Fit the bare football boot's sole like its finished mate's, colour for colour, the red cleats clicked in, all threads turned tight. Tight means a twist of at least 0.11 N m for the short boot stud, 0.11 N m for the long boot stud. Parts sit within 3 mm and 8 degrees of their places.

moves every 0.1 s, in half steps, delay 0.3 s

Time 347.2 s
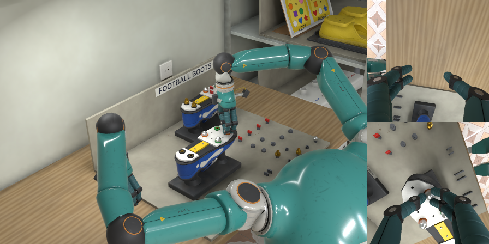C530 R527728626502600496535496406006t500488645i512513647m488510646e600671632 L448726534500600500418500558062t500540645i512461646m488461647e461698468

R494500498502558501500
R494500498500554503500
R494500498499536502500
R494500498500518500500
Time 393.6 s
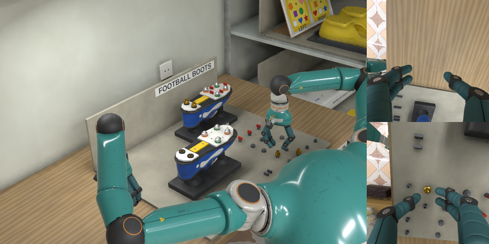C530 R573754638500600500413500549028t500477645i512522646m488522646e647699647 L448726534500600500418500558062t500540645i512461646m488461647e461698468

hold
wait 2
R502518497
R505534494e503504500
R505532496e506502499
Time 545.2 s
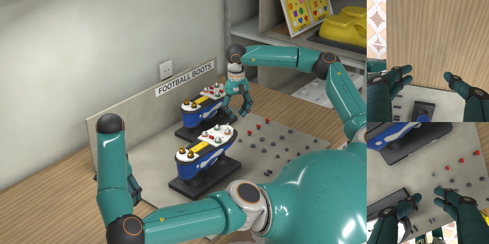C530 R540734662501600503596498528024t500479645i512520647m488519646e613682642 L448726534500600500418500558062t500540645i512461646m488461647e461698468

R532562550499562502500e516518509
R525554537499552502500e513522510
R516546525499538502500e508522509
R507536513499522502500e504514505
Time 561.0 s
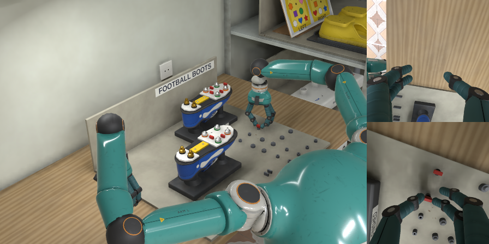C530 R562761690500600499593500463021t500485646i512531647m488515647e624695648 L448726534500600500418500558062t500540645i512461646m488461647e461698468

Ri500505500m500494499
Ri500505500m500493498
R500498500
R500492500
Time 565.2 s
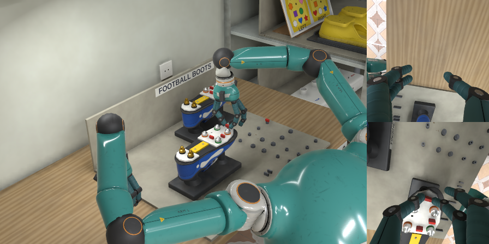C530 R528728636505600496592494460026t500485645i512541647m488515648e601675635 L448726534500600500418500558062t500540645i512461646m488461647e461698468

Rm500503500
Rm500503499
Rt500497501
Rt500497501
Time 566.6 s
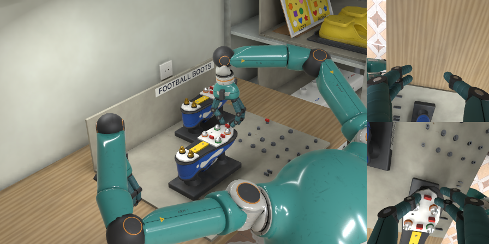C530 R529725637505600496592494460029t500478646i512530647m488520647e601674634 L448726534500600500418500558062t500540645i512461646m488461647e461698468

R517500485501500496500t500499500i500496500m500501500
R517502485501498496500i500496500
R513504490
R505506496500500497500
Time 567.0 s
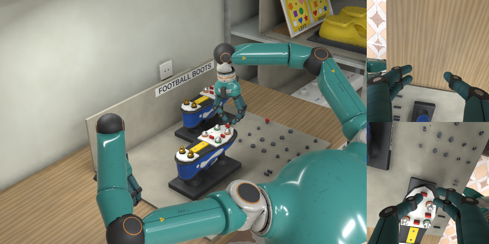C530 R531723634507600496591492460023t500481645i512523647m488519646e602672634 L448726534500600500418500558062t500540645i512461646m488461647e461698468

R500508500
R498512499
R500514500
R500518500
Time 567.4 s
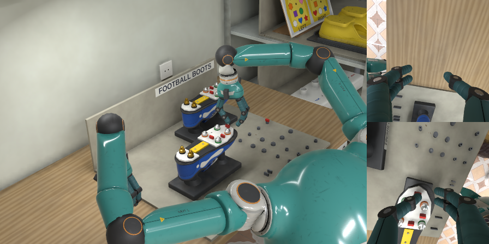C530 R533724633509600496591490461024t500479645i512520647m488520647e602672634 L448726534500600500418500558062t500540645i512461646m488461647e461698468

R501522498t500498501
R503526500
R503530500t500496502
R503534500t500495503
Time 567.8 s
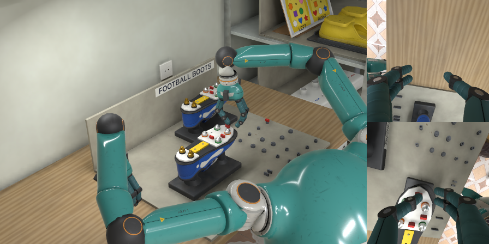C530 R532725633507600497591492460021t500482644i512520647m488520647e603672634 L448726534500600500418500558062t500540645i512461646m488461647e461698468

R504536498t500493504
R504536498
Rt500491505
Rt500490506
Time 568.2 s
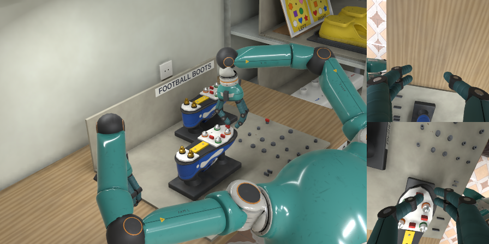C530 R532726633506600498591494460020t500483643i512520647m488520647e603673635 L448726534500600500418500558062t500540645i512461646m488461647e461698468

Rt500489506
Rt500488506
Rt500488506
R504532498t500487506
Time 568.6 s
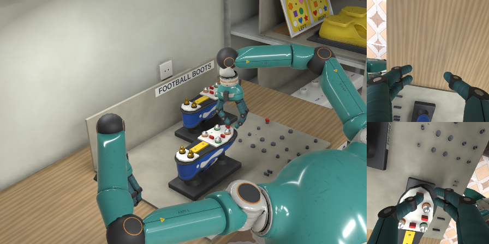C530 R532725633505600498591494460020t500483644i512520647m488520647e604673635 L448726534500600500418500558062t500540645i512461646m488461647e461698468

R504524498t500487505
R504514498t500486505
R501504498
R500498500t500488503
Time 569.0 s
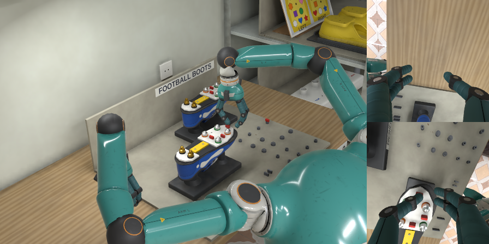C530 R532725633506600498591494460022t500481646i512520647m488520647e604672634 L448726534500600500418500558062t500540645i512461646m488461647e461698468

R497492500
R499484502
R502476501498498499500t500503498
R509482512499486502500t500509497
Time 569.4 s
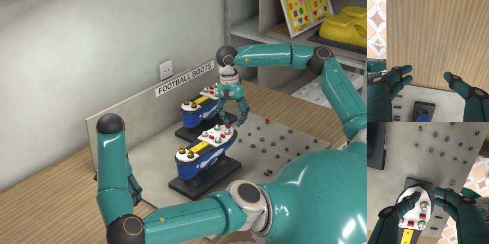C530 R533724633508600496591491461033t500470649i512520647m488520647e603672634 L448726534500600500418500558062t500540645i512461646m488461647e461698468

R515496527498470503500t500509497e518500506
R528512546496450502500t500506498
R538520562496432505500
R546530575495424506500
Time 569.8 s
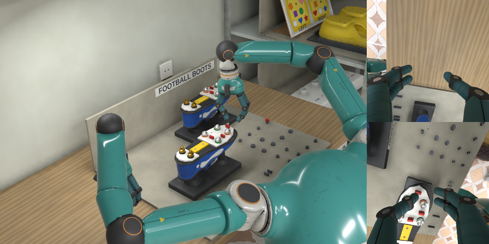C530 R534720636508600496595491471027t500476647i512520647m488520647e604672634 L448726534500600500418500558062t500540645i512461646m488461647e461698468

R551536582496422505500
R553540583496420505500
R551542582496418505500
R550544583496418505500e541532519
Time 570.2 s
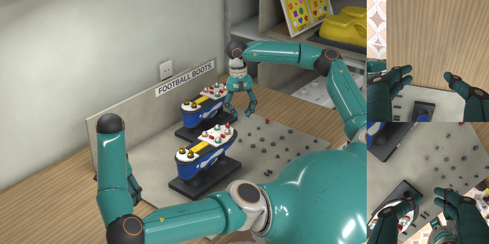C530 R544726651506600497597495525024t500478646i512520647m488520647e613679641 L448726534500600500418500558062t500540645i512461646m488461647e461698468

R551544582498420503500
R549544580499420504500
R549546580499418504500
R549546580499418504500
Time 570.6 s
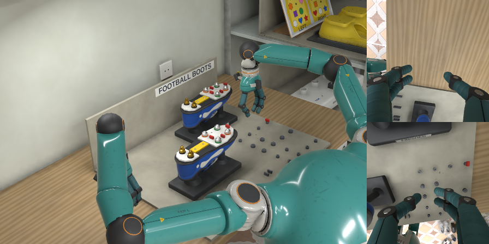C530 R553734667504600498571499570024t500478646i512520647m488520647e621685645 L448726534500600500418500558062t500540645i512461646m488461647e461698468

R547548576499420504500
R543546568500420503500
R538544562500420503500
R530538550500432503500
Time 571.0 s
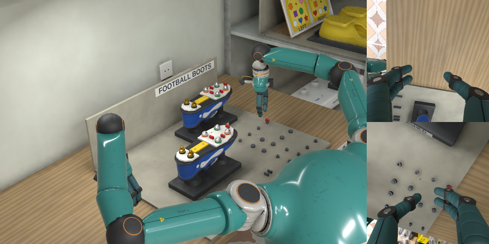C530 R565746687502600499511501599024t500478646i512520647m488520647e628694648 L448726534500600500418500558062t500540645i512461646m488461647e461698468

R522534537502448501500
R513526523502470501500
R507518510500488500500
R502510504
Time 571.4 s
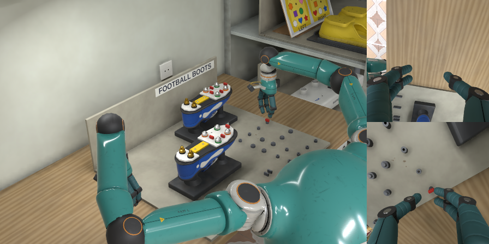C530 R572753697500600499466501594024t500478646i512520647m488520647e629699649 L448726534500600500418500558062t500540645i512461646m488461647e461698468

hold
hold
hold
hold
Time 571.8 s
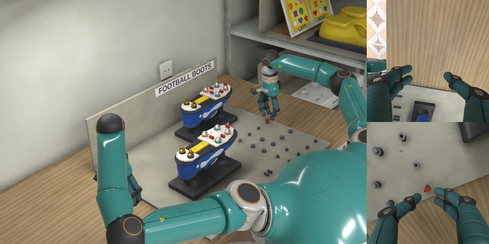C530 R573757700500600500457500590024t500478646i512520647m488520647e629702650 L448726534500600500418500558062t500540645i512461646m488461647e461698468

R497510498502498501500
R495518496
R497518498500498500500
R500512500
R500510500
hold
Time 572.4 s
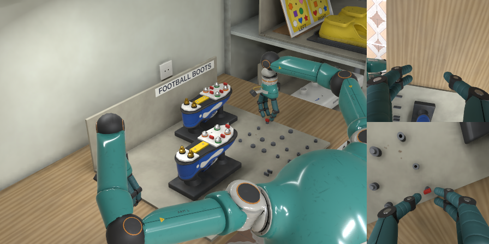C530 R572759699500600500456500590024t500478646i512520647m488520647e629703650 L448726534500600500418500558062t500540645i512461646m488461647e461698468

hold
hold
Rt500504500i500497500m500505500
hold
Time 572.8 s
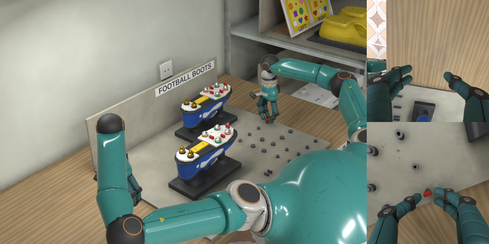C530 R572761699500600500456500590024t500478646i512520647m488520647e629703650 L448726534500600500418500558062t500540645i512461646m488461647e461698468

Rt500505500m500505500
Rt500505500i500497501m500505501
Ri500497501m500505501
Rt500502500i500496500m500505500
Rt500502500i500495499m500504500
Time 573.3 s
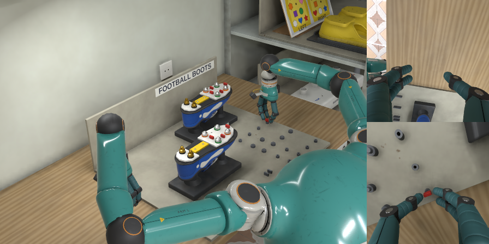C530 R572761699500600500456500590021t500483646i512518647m488525647e629703650 L448726534500600500418500558062t500540645i512461646m488461647e461698468

Ri500494499m500504500
Rt500503499i500494498m500505500
Ri500493498
Rt500504498m500504500
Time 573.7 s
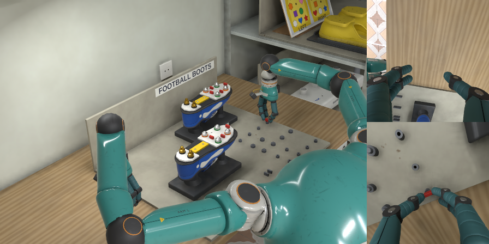C530 R572761699500600500456500590020t500485646i512515647m488530647e629703650 L448726534500600500418500558062t500540645i512461646m488461647e461698468

Rt500505497m500504499
Rm500504500
R500498500
R500494500
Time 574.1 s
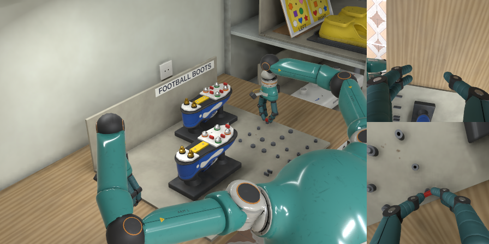C530 R572761699500600500456500590022t500485646i512513647m488535647e629703650 L448726534500600500418500558062t500540645i512461646m488461647e461698468

R500484500e501486496
R498472499
R491460488
R476452472
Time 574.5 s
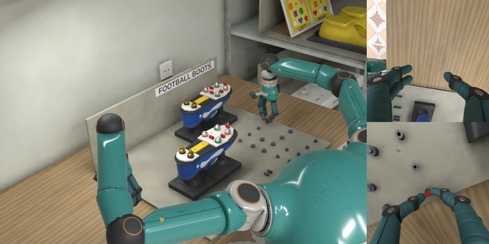C530 R572760699500600500456500590023t500486645i512514648m488538647e629702650 L448726534500600500418500558062t500540645i512461646m488461647e461698468

R462446454
R452446441
R447446434
R444448432
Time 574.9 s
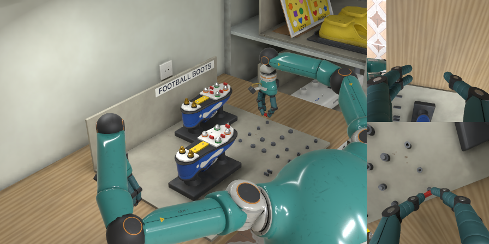C530 R569751695500600500456500590023t500486645i512514648m488538647e628697649 L448726534500600500418500558062t500540645i512461646m488461647e461698468

R441450429
R441454429
R441456429e461468485
R442458428
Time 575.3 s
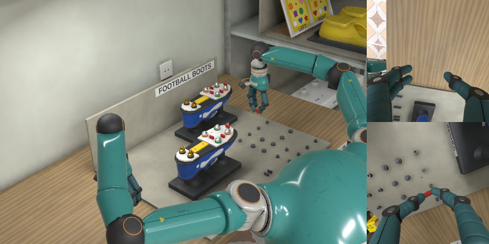C530 R557739681500600500456500590023t500486645i512514648m488538647e623692647 L448726534500600500418500558062t500540645i512461646m488461647e461698468

R440458427
R440462427
R439464425
R437468424500498500500
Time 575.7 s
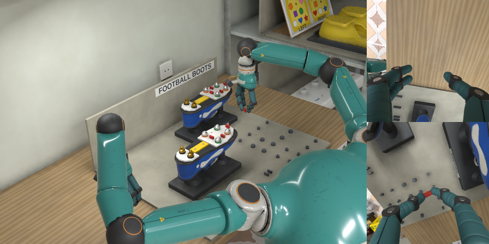C530 R544729665500600500456500590023t500486645i512514648m488538647e614685644 L448726534500600500418500558062t500540645i512461646m488461647e461698468

R439472425
R437476424
R439486428e445484466
R446498436e451488468
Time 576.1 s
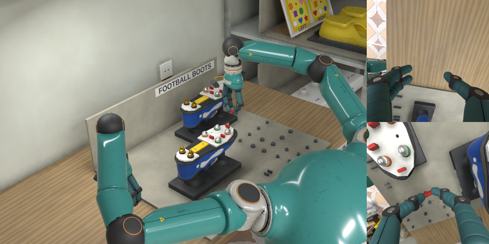C530 R531722648500600500455500589023t500486645i512514648m488538647e602681638 L448726534500600500418500558062t500540645i512461646m488461647e461698468

R458512450
R471524463
R481528478
R492524491
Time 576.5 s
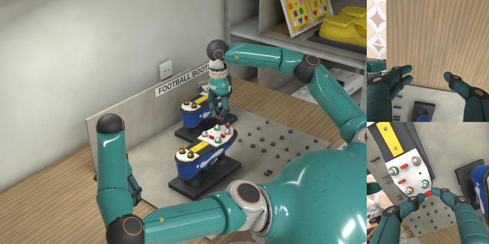C530 R519720633500600500455500589023t500486645i512514648m488538647e591679632 L448726534500600500418500558062t500540645i512461646m488461647e461698468

R498514499
R500506500
hold
hold
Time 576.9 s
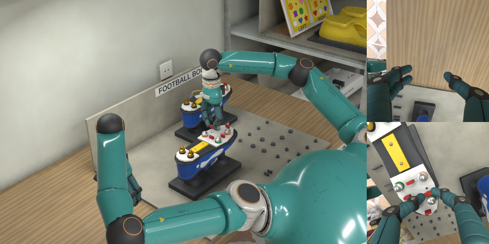C530 R515725629500600500455500589023t500486645i512514648m488538647e589681632 L448726534500600500418500558062t500540645i512461646m488461647e461698468

hold
R498504496510500503500
R497510490518500506500
R499510492514498505500
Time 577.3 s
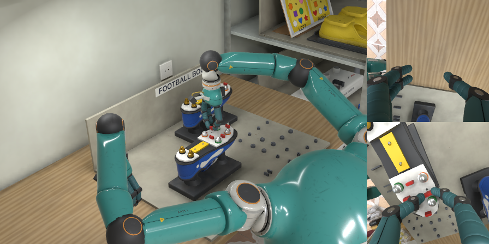C530 R515725629500600500455500589023t500486645i512514648m488538647e589681632 L448726534500600500418500558062t500540645i512461646m488461647e461698468

R500508497
R500506503
hold
R500502500
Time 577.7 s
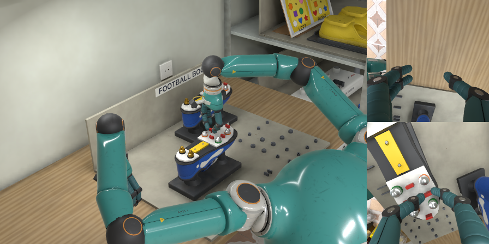C530 R515727628497600509455491589023t500486645i512514648m488538647e590680632 L448726534500600500418500558062t500540645i512461646m488461647e461698468

hold
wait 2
Rt500497499i500503499m500503499
hold
Rt500497499
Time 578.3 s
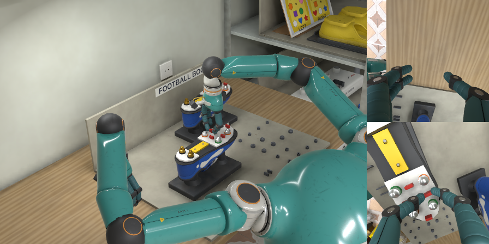C530 R515728628497600509455491589023t500486645i512514648m488538647e590680633 L448726534500600500418500558062t500540645i512461646m488461647e461698468

Rt500495500i500504500
Rt500495501i500504500
Ri500504500
Rt500498501
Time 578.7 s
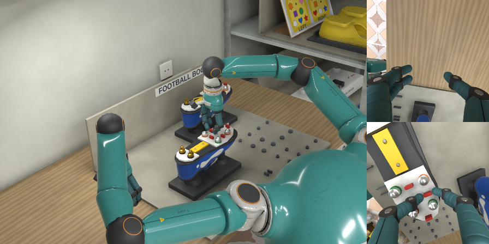C530 R515728628497600509455491589029t500483644i512516647m488541646e590680633 L448726534500600500418500558062t500540645i512461646m488461647e461698468

Rt500497502
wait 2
Rt500497502
hold
Rt500501500i500499500m500496500
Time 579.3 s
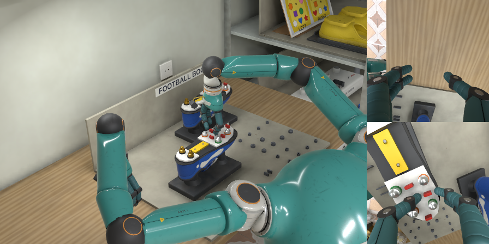C530 R515727628497600509455491589035t500479646i512521647m488541646e590680633 L448726534500600500418500558062t500540645i512461646m488461647e461698468

R500496500t500500499m500488500
R500488500m500488500
R500480500m500488500
R499480502m500488500
R494486508t500509498i500494498m500496499
R489494514t500500501i500501500m500498500
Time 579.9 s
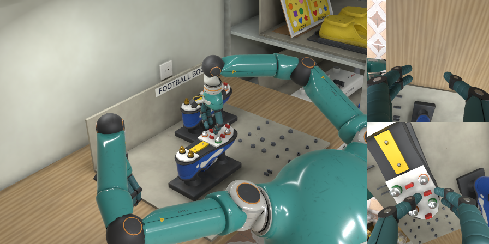C530 R515726628497600509455491589030t500479645i512520647m488532647e590680632 L448726534500600500418500558062t500540645i512461646m488461647e461698468

R485500519499502502500t500503499i500497499m500496499
R485502519t500496501i500503501m500496501
R490504513502500501500
R495506506
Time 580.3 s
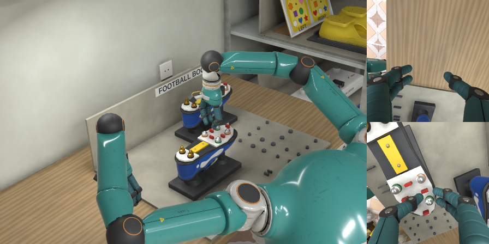C530 R514723630497600509455491589020t500483645i512517646m488524646e589679631 L448726534500600500418500558062t500540645i512461646m488461647e461698468

R499510502
R500512500
R500514500
R499518502
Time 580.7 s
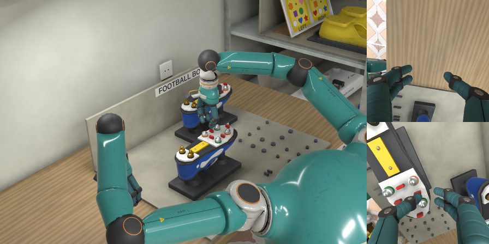C530 R511724632496600509455490589023t500480645i512520647m488520647e587680630 L448726534500600500418500558062t500540645i512461646m488461647e461698468

R499524502t500497501
R498528503t500496502
R499532504t500494503
R498534506t500493504
